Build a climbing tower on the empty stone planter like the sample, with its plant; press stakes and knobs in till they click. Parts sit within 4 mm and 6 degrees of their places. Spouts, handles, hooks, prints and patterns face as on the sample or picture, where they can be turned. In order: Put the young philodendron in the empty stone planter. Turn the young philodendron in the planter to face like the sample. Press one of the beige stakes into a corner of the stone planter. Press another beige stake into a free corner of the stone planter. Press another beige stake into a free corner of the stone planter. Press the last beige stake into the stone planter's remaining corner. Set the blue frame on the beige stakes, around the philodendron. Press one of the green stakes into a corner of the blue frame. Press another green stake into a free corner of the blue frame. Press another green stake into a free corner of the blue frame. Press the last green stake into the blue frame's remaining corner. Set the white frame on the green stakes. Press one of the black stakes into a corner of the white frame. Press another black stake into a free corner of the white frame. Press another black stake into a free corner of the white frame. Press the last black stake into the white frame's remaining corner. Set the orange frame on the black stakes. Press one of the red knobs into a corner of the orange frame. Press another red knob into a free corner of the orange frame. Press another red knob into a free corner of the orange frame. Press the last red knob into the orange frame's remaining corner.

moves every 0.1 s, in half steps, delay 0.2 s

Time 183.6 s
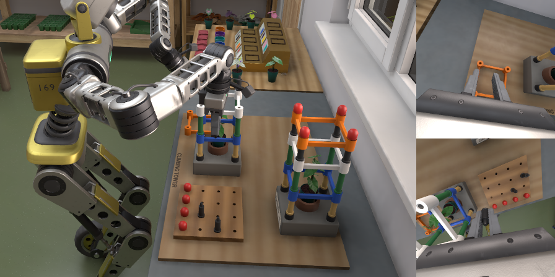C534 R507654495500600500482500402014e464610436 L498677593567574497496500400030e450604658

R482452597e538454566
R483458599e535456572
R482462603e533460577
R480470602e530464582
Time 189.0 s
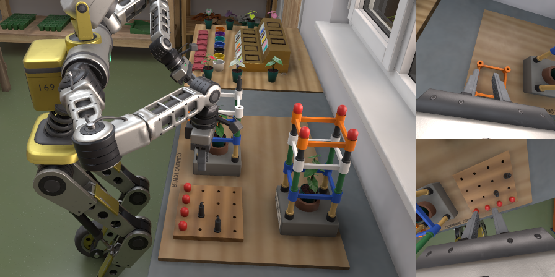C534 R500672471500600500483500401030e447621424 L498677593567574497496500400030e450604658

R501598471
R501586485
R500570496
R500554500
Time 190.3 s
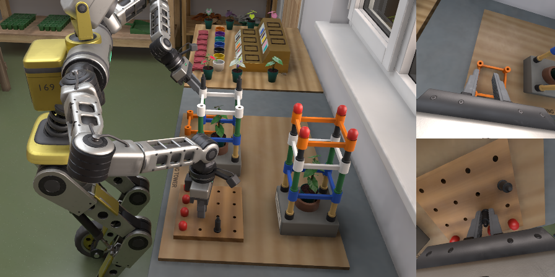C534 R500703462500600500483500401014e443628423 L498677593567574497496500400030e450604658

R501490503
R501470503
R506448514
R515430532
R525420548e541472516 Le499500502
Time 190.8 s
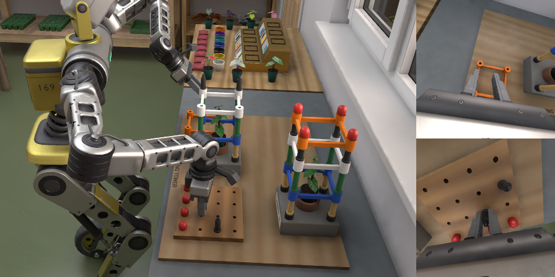C534 R500700462500600500483500401014e442627422 L498677593567574497496500400030e450604658

R529416557
R531416563
R531418567
R534420566
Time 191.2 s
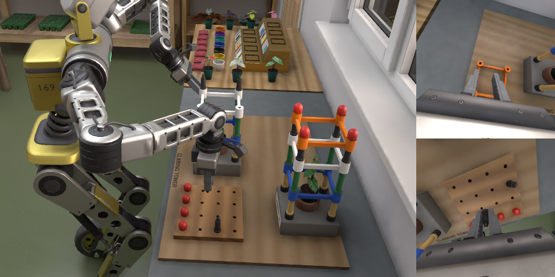C534 R505683472501600500483500401014e450622425 L498677593567574497496500400030e450604658

R534420566e557452547
R533420568e552448551
R532420570
R534424571
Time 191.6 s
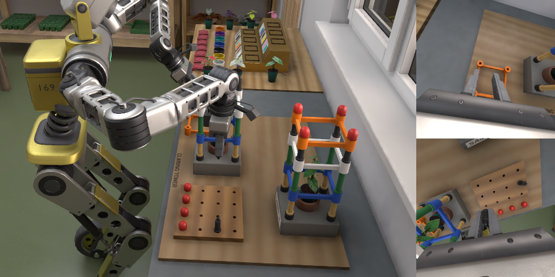C534 R512665486500600500483500401014e462613434 L498677593567574497496500400030e450604658

R535426572
R536432570500502500500
R534442566
R526466556
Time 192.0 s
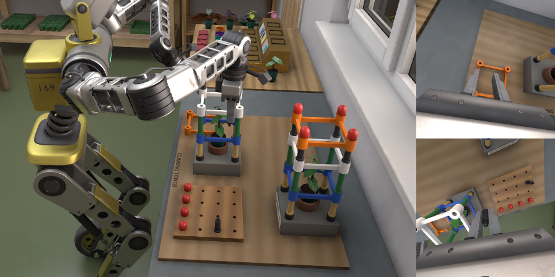C534 R519648502500600500483500401014e473603447 L498677593567574497496500400030e450604658

R518496536
R510510516
R504508504502500501500
hold
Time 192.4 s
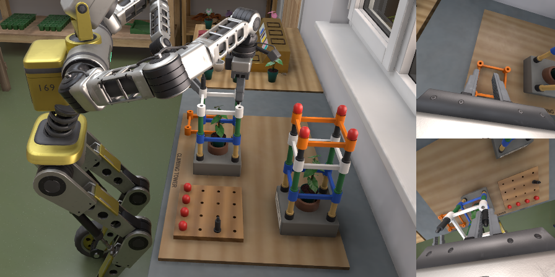C534 R525641514500600499482499402014e480598459 L498677593567574497496500400030e450604658

hold
hold
R500508500
R499516502
R500518500e499500497
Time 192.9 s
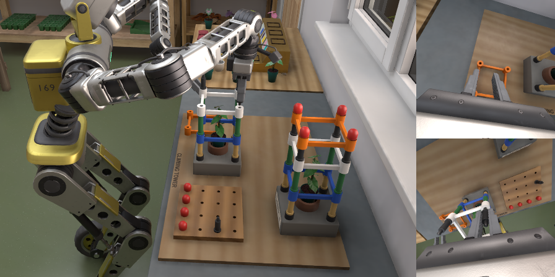C534 R526641514500600500482500402014e480599460 L498677593567574497496500400030e450604658

R502516501
R500520500
R500526500
R500526500
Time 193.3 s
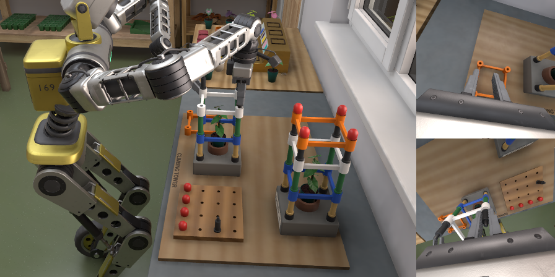C534 R526645514500600500482500402014e480599459 L498677593567574497496500400030e450604658

R500534500
R500536500
hold
hold
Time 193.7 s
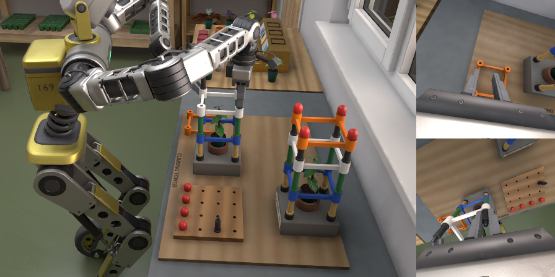C534 R526646514501600500482500402014e480600459 L498677593567574497496500400030e450604658

R500518500499500502500
R500504500500500500500
R500500500
R500500500500500500516
hold
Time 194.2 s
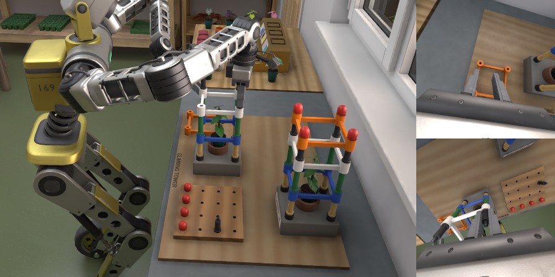C534 R526646514501600500482500402014e480600459 L498678593567574497496500400030e450605658

R500498500
hold
R500496500
R500480500
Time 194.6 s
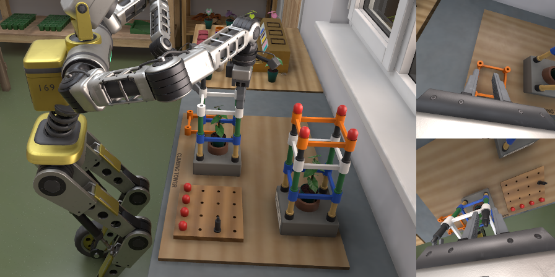C534 R526646514501600500482500402030e480600459 L498677593567574497496500400030e450604658

R500458500
R498442495
R495440484
R489464459e479486476
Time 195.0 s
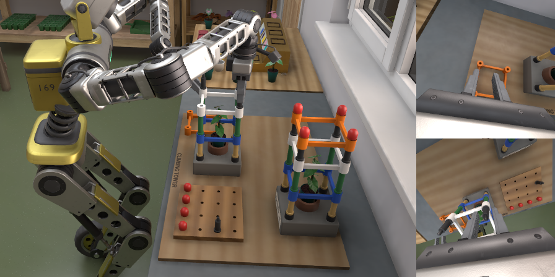C534 R526640514501600500482500402030e480599459 L498677593567574497496500400030e450604658

R486500435
R483532419
R483550415
R482560417
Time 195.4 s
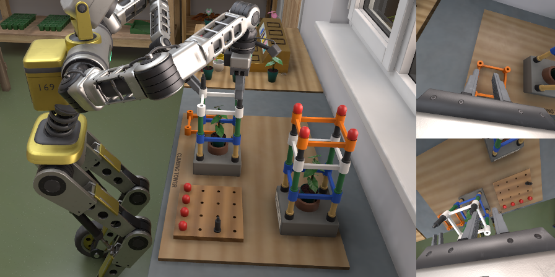C534 R523635504501600500482501402030e476596454 L498677593567574497496500400030e450604658

R481566418499498502500
R483568419
R483570422
R483572424
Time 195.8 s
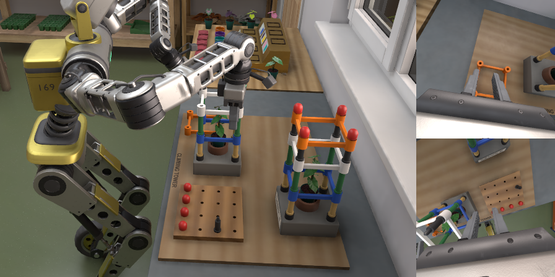C534 R519649485500600500483500401030e467606440 L498677593567574497496500400030e450604658

R482572426
R483574427
R485576427
R483578431
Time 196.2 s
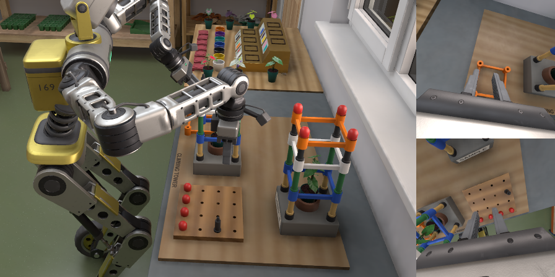C534 R515664469500600500483500401030e457616430 L498677593567574497496500400030e450604658

R485580436
R487586442
R490590453
R493584470
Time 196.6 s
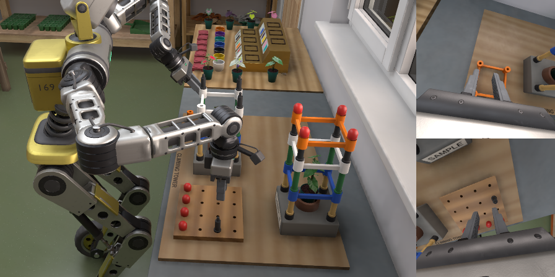C534 R512682454500600500483500401030e447623424 L498677593567574497496500400030e450604658

R498572486
R500554496
R500538500e512496504 Le499500502
R499520502
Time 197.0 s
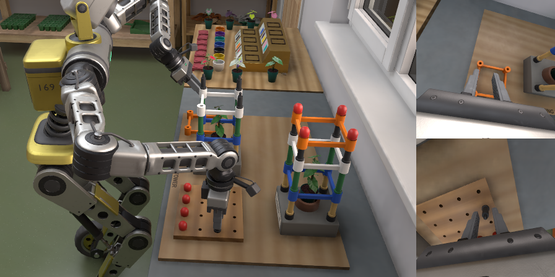C534 R510699448500600500483500401030e445627423 L498677593567574497496500400030e450604658

hold
hold
hold
R500498500500500500470
hold
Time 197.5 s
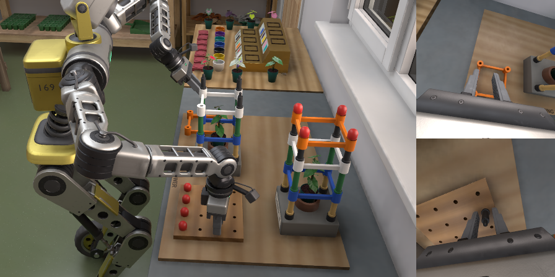C534 R510703448500600500483500401030e446626424 L498677593567574497496500400030e450604658

R500500500
hold
R500490500
R500472500
R499452511
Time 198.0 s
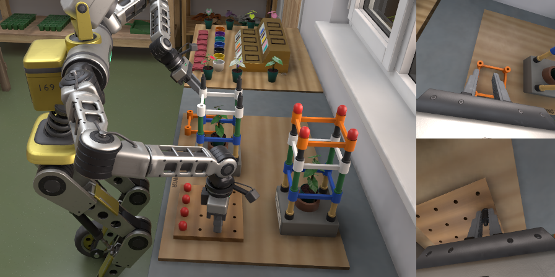C534 R510703448500600500483500401014e446626424 L498677593567574497496500400030e450604658

R494438529
R492428547
R489424562
R487426570
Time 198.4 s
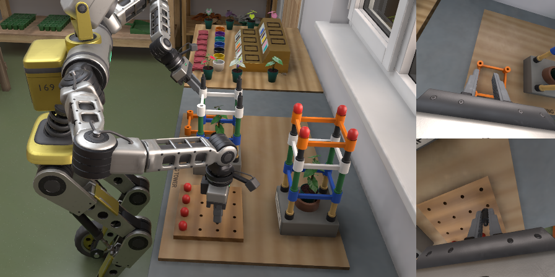C534 R510693451501600500483500401014e444625423 L498677593567574497496500400030e450604658

R485428573
R486430576
R486432576
R485434578e537460523
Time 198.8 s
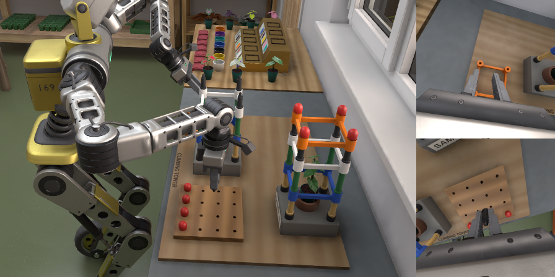C534 R507677466501600500483500401014e448622425 L498677593567574497496500400030e450604658

R484436580
R484434580
R484436580
R486438580
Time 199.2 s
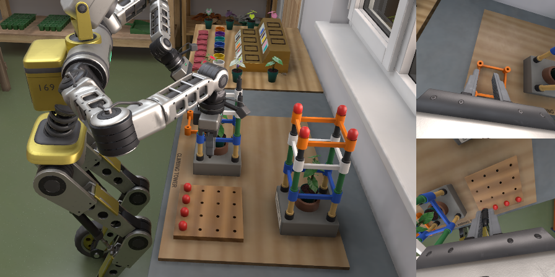C534 R504662483501600500483500401014e456614430 L498677593567574497496500400030e450604658

R485440582
R486442580e535446554
R485450578
R488466563
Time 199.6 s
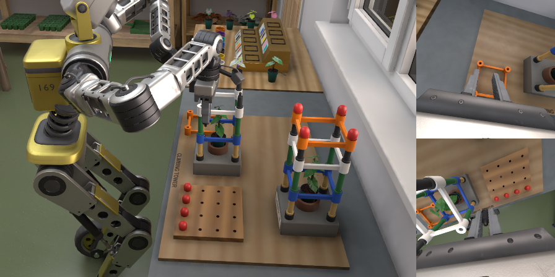C534 R501648501501600500483500401014e466605439 L498677593567574497496500400030e450604658

R492488543
R496502525
hold
hold
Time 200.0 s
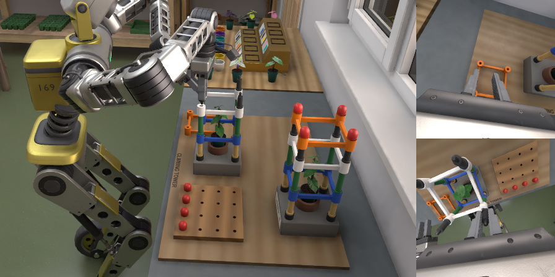C534 R498641514500600500483500402014e471597449 L498677593567574497496500400030e450604658

hold
R500500500499500502500
R500502500
R499508497500500500500
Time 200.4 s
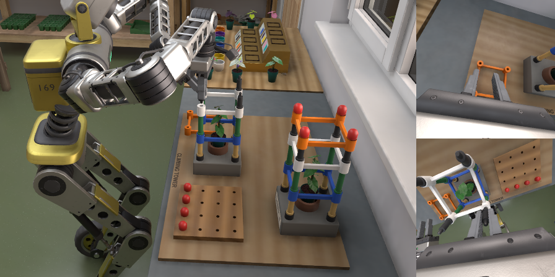C534 R498641516500600500483500401014e472597449 L498677593567574497496500400030e450604658

R499514497
R501518498
R500518500
R500522500
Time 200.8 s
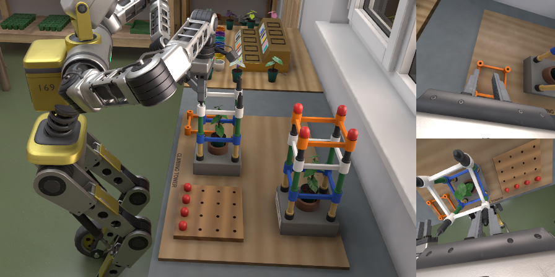C534 R498643515500600500483500401014e472597449 L498677593567574497496500400030e450604658

R500524500
R501528498
R501536498
R501536498
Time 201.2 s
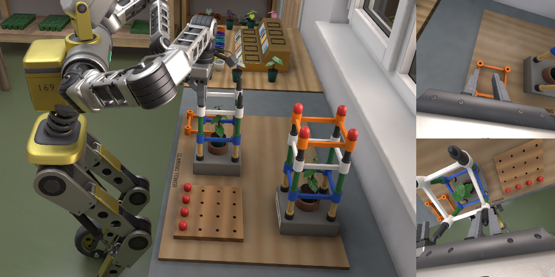C534 R498646516501600500483500402014e472599449 L498677593567574497496500400030e450604658

hold
hold
hold
R501516498499500502500 L506516501500500504500
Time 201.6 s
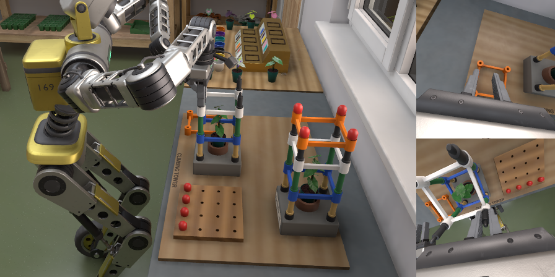C534 R498647516501600500483500402014e472599448 L498677593567574497496500400030e450604658

R500504500 L511532505500500509500e506524501
R500502500 L512548511502500514500e507538508
R500500500500500500516 L512556513501500516500
L511556510499500515500
R500496500 L507548508500500513500e510528498
